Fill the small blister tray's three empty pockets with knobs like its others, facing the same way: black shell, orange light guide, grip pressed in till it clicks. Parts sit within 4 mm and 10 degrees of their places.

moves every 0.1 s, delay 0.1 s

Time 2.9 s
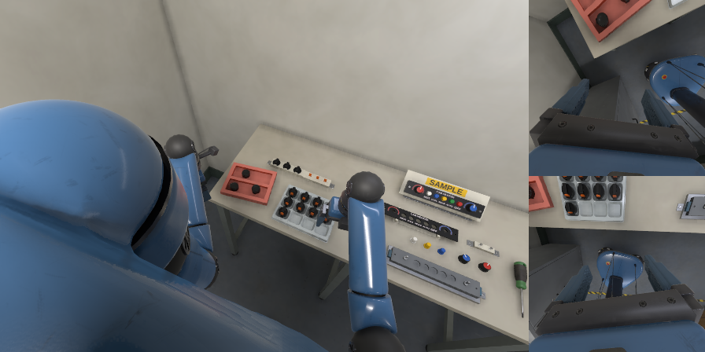C554 R553676332496600507597506476094e551643252 L444686374503599511548508413094e460653294

hold
B502501503
B506504510
B512507519
B518511529
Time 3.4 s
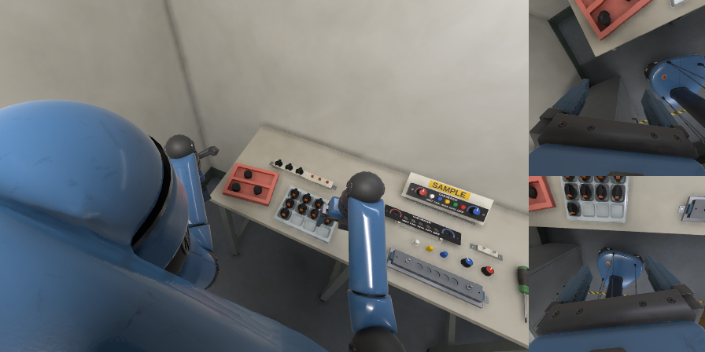C554 R553675332496600507597506476094e551643252 L444685375503599512548509413094e460653295

B523515537
B527518544
B531519549
B533521553
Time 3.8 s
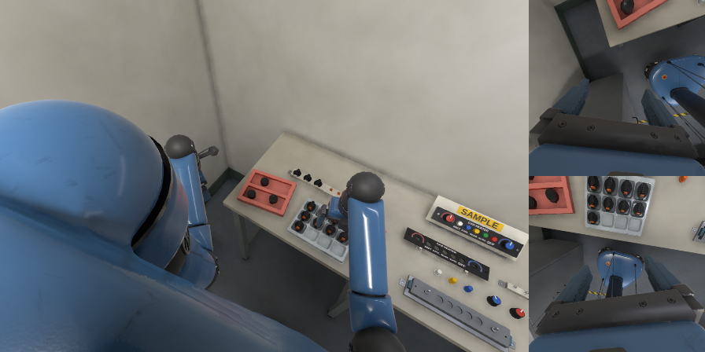C554 R553676332496600507597506476094e551643249 L444686374503599512548509413094e461653293

B533522555
B533522556
B533521555
B531520551
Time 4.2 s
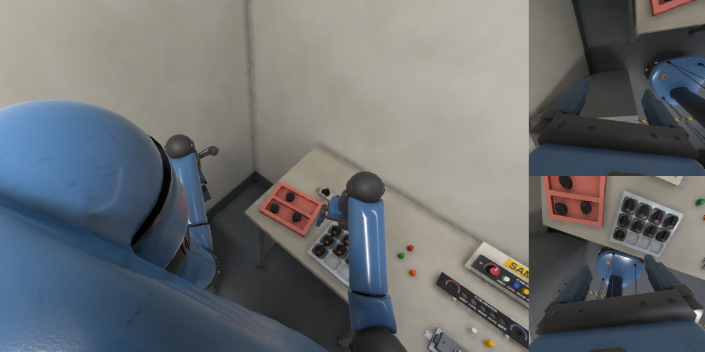C554 R553676332496600507597506476094e551643249 L444686374503599511548508413094e461653293

B528519546
L500499499 B524516540
B520512533
B515509524
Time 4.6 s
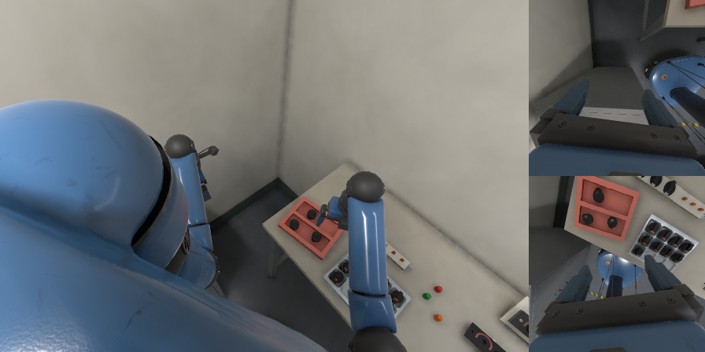C554 R553676331496600507597506476094e552643249 L444686374504599511548508413094e461653292

B509505515
hold
hold
hold
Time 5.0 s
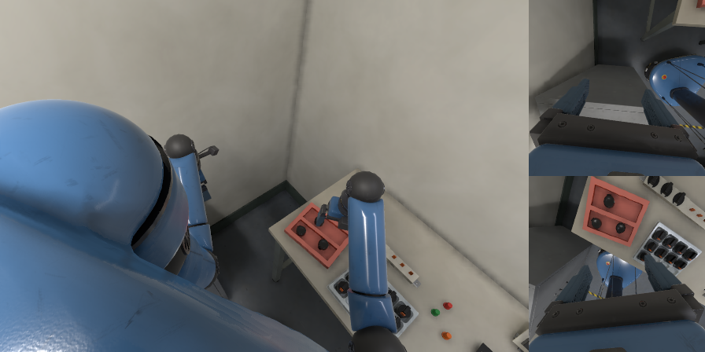C554 R553676332496600507597506476094e552643252 L444686374504599511548508413094e460653293

hold
hold
hold
R505501501500501499460 L507501500500501499470
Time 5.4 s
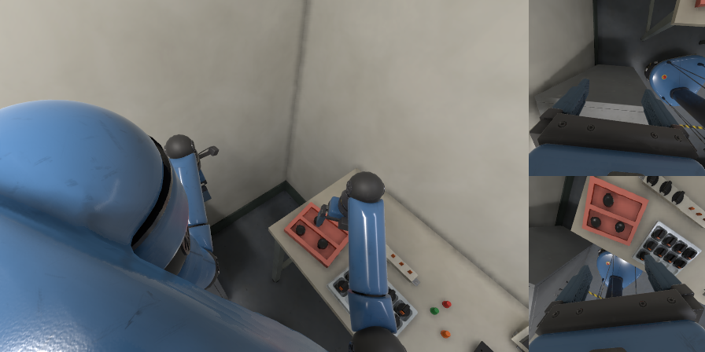C554 R553676332496600507597506476094e551643253 L444686375503599512548508413094e460653294

R511501498502504498460 L516501497500502498500
R521502494504508496460 L530501494500505496500
R529503489505512494500 L544501492500509493500
R533503484507516492500 L554501490500512490500
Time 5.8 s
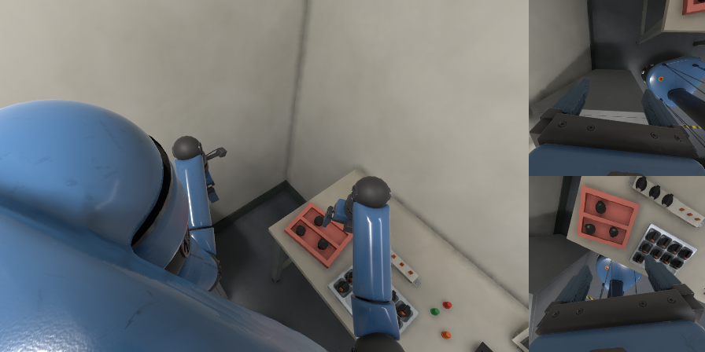C554 R560677330501599511595502467090e553644250 L454686373509599511543506410091e462653292

R532503481509519490469 L558502490499514487500
R529503478510520489500 L560503490499516486500
R524502477509520489500 L560503490500518485500
R522501476509520489500 L560502490500519484500
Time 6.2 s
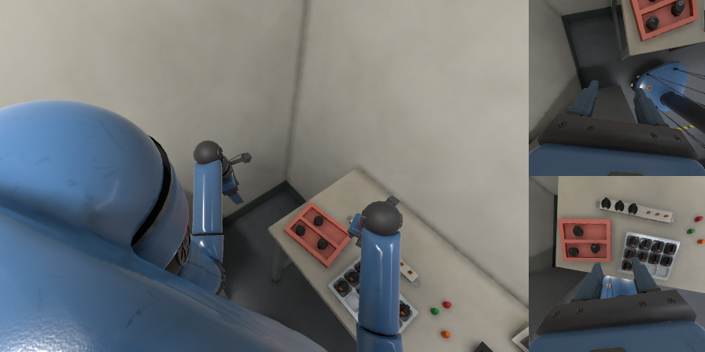C554 R573678322520596521581496442052e552650237 L480687369528596506523499403064e464654289

R520501475509520489500 L560501489499519483500
R519501473509521489500 L560501489499518483500
R518501471509521489500 L560500489499518484500
R517501469508519490500 L559500489500517485500
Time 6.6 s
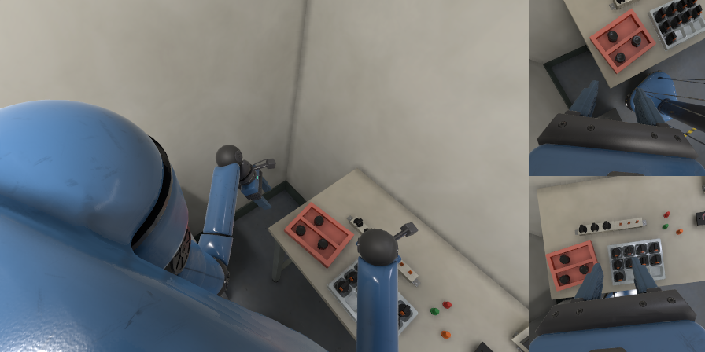C554 R582678310543587524558494419052e551654223 L506688364550586493494496400064e466654289

R516501469508518490500 L558501489500515486500
R514500470507516491500 L552501490500512488500
R511500473506513493500 L544500492500510491500
R508500480504509496500 L532500495500507494500
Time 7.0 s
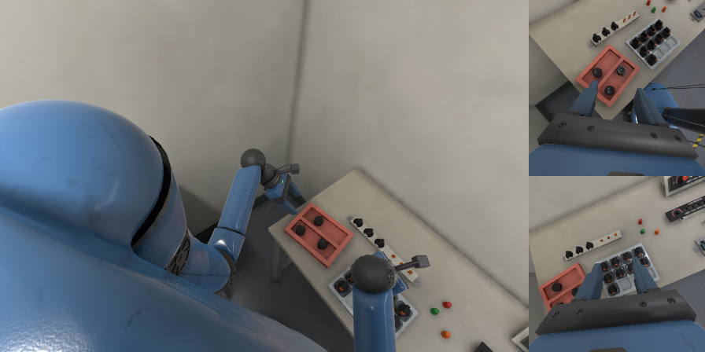C554 R588679297560577520534498406052e549655209 L530689359563576481472499404064e470653293

R506501486502505497500 L522500497500504496500
R503501491501503498500 L513500498
R501500495 L507500499
L503500500500500499500
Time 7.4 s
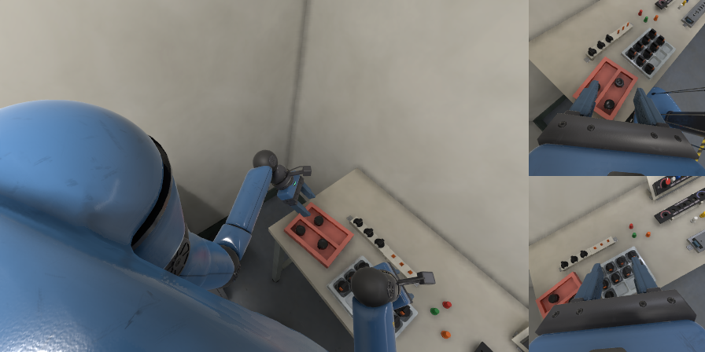C554 R591679291565574518527500404052e549655203 L539689357565573477467500406064e472652296

R500500499
hold
hold
hold
R500503500e500503501 L500503500e500503501
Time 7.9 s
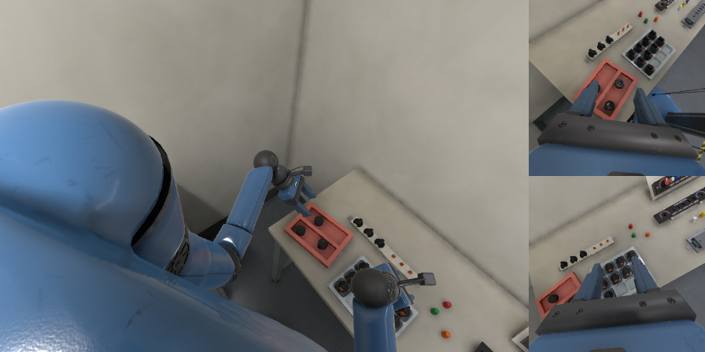C554 R591679291564574518527500404052e549655202 L539689357565572477467500406064e473652296

R500509500e500509501 L500509500e500509501
R500515500e500516500 L500515500e500515501
R500520500e500519500 L500520500e500519500
R500525500e500520499 L500524500e500520500
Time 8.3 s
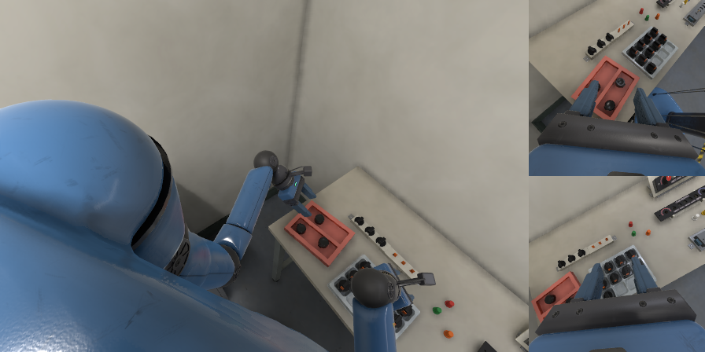C554 R591679291564574518527500404052e549654203 L539689357565572477467500406064e473651296

R500524500e500520499 L500524500e500520500
R500521500e500520500 L500521500e500520500
R500519500e500520500 L499519500e500520500
R500519500e500520500 L499519500e500520500
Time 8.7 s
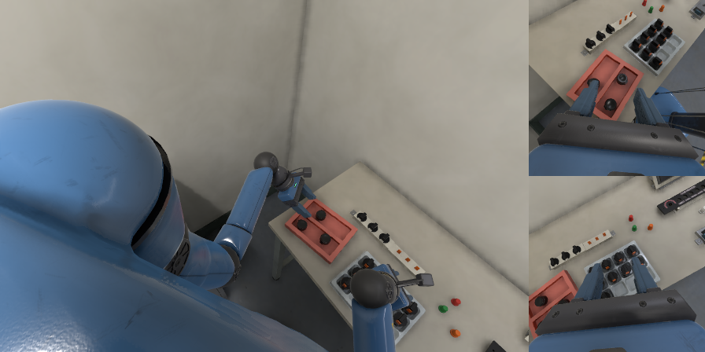C554 R591681291564574518527500404052e549654202 L539691357565572477467500406064e473651296

R499520500e500520500 L500520500e500520500
R499518500e500520500 L500519500e500520500
R500518499e500520500 L500518500e500520500
R500520500e500520500 L500520500e500520500
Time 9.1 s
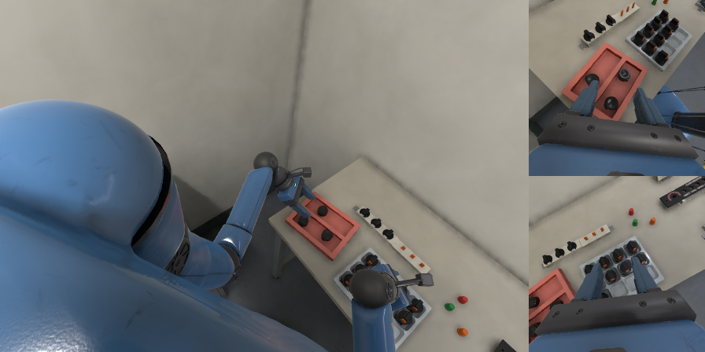C554 R591681291565574518527500404052e549654202 L539691357565572477467500406064e473651296

R500520500e500520500 L500520499e500520500
R500519500e500520501 L500519499e500520500
R500519500e500520500 L500519500e500520501
R500520500e500520500 L500520500e500520501
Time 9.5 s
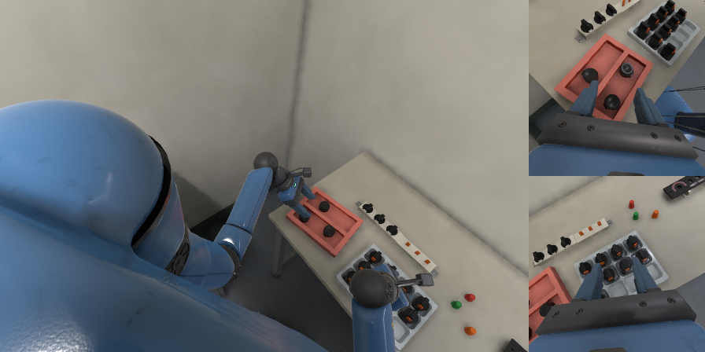C554 R591681291564574518527500404052e549654202 L539691357565572477467500406064e473651296

R500517500e500520501 L500517500e500520501
R500512500e500520502 L500512500e500519501
R500506500e500511501 L500506500e500511501
hold
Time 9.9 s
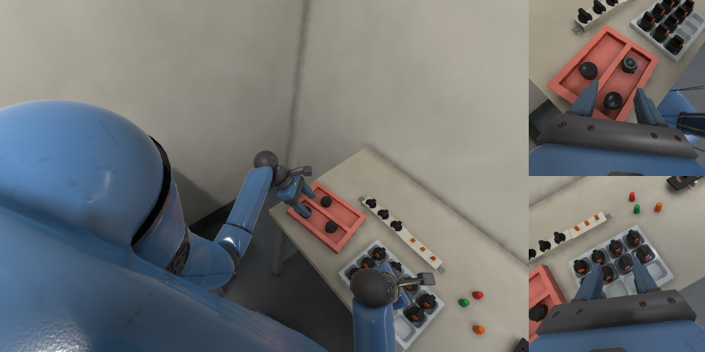C554 R591679291564574518527500404052e549654202 L539689357565572477467500406064e473651296

R500500499
hold
hold
L500504500500500500485
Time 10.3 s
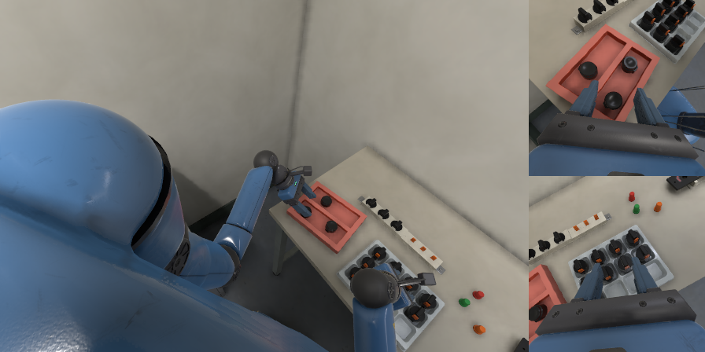C554 R591679291564574518527500404052e549655203 L539689357565572477467500406064e473652296

L499509500500501500500
L499514500
L499516500
L499514500
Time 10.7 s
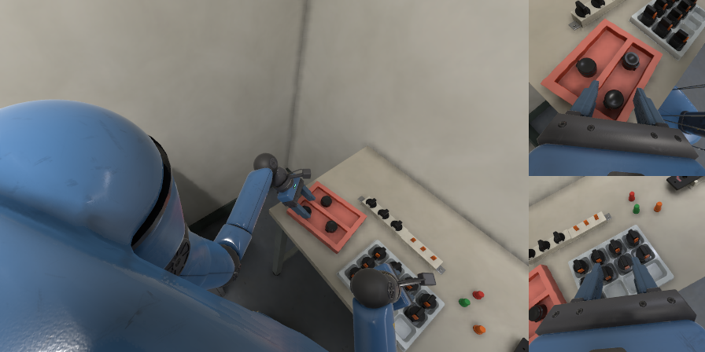C554 R591679290564574518527500404052e549655202 L539694357565572476466500406055e473652296

L499510500500500501500
L500506500
L501503500
hold
